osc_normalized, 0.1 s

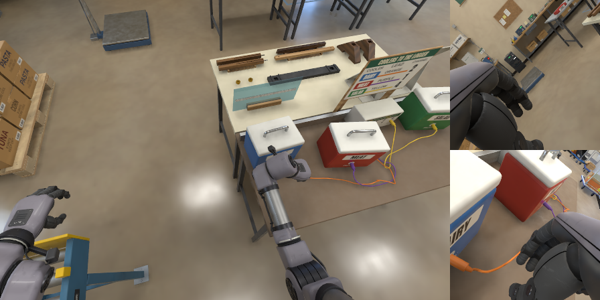R 474 -360 900, 7 0 -100, 3 -100 0, 25, tips 15 27 124, 22 67 125, 5 67 125, -11 40 66, -27 38 60. L 490 394 1075, 38 8 -92, -92 17 -36, 40, tips 15 -19 124, 23 -75 126, 5 -74 125, -13 -75 122, -34 -75 110. Base. Head -15 60. Camera 224 -17 1659, 48 -13 -87, -26 -97 0

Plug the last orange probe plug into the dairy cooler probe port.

[-0.025, 0.000, 0.026, 0.000, 0.000, 0.000, 0.47, 0.000, -0.007, 0.000, 0.000, 0.007, 0.000, 0.000, 0.000, 0.000, 0.000, 0.000, 0.000, 0.000, 0.000, 0.000, 0.000, 0.000, 0.000, 0.000, 0.000, 0.000, 0.16, 0.000, 0.000, 0.000, 0.000, 0.000, 0.000, 0.000, 0.000, 0.000, 0.000, 0.000, 0.000, 0.000, 0.000, 0.000, 0.000, 0.000, 0.000, 0.000, 0.000]
